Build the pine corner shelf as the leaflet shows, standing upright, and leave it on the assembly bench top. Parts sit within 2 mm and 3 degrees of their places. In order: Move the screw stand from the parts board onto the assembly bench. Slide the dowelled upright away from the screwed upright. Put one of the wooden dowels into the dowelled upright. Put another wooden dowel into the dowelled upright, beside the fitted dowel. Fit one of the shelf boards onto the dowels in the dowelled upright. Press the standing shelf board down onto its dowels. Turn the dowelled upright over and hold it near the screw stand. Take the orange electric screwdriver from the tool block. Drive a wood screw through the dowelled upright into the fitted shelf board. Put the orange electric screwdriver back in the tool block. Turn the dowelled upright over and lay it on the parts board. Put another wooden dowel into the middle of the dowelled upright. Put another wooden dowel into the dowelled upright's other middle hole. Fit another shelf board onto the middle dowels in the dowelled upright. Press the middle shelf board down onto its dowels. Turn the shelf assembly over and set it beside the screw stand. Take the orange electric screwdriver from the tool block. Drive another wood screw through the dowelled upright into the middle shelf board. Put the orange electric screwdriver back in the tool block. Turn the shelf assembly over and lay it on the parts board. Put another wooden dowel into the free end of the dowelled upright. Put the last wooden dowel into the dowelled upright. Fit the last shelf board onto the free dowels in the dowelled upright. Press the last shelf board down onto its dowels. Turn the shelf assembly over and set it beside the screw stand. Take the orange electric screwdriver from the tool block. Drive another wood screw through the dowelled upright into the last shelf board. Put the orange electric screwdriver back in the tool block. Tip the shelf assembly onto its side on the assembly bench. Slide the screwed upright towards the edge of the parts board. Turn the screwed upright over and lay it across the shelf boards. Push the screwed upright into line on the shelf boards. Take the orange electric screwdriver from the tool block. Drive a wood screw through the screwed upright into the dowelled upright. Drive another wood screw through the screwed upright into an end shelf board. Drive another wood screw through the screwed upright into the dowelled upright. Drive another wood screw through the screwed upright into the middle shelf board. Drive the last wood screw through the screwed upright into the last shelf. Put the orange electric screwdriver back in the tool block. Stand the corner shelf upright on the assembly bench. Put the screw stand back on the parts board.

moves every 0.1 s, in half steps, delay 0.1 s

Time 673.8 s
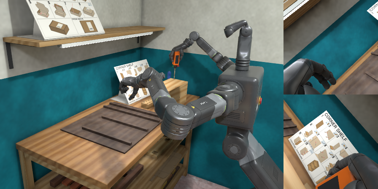C520 R568595707492599506402491516034t500521622i522567625m506574626r487568622l472568609e650593670 L485607540470590530564543436038t515480624i524427625m506427625r490460566l479461560e532591436

R498546507
hold
hold
hold
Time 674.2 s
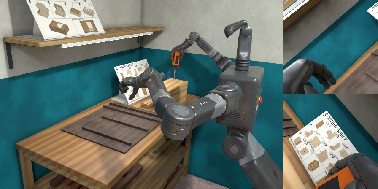C520 R568596707492599506402491516034t500521622i522567625m506574626r487568622l472568609e650593670 L485607540470590530564543436038t515480624i524427625m506427625r490460566l479461560e532591436

R499544509
R499546509
hold
hold
